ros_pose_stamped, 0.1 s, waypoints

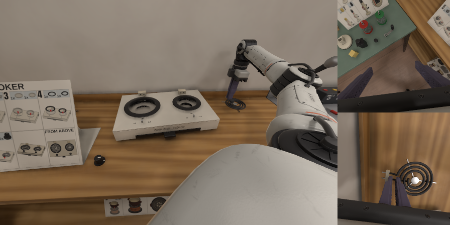R 285 -766 64, 1 1 -100, -64 76 0, 9. L 407 423 315, 34 17 -93, 35 -94 -4, 128. Base. Head -48 37. Camera 128 -65 427, 53 -59 -61, -74 -67 0
right_pose: {position: {x: 0.2848, y: -0.7656, z: 0.0640}, orientation: {x: -0.343, y: 0.939, z: 0.003, w: 0.005}}
right_gripper: {position: 0.0094}
left_pose: {position: {x: 0.4074, y: 0.4233, z: 0.3151}, orientation: {x: -0.967, y: -0.171, z: -0.183, w: 0.054}}
left_gripper: {position: 0.1280}
base: {forward: 0.0000, left: 0.0000, turn_left: 0.000}
head: {pan: -0.838, tilt: 0.652}

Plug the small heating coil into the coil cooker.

right_pose: {position: {x: 0.3365, y: -0.7227, z: 0.0961}, orientation: {x: -0.357, y: 0.934, z: 0.001, w: 0.000}}
right_gripper: {position: 0.0170}
left_pose: {position: {x: 0.4074, y: 0.4232, z: 0.3151}, orientation: {x: -0.967, y: -0.171, z: -0.183, w: 0.054}}
head: {pan: -0.829, tilt: 0.652}
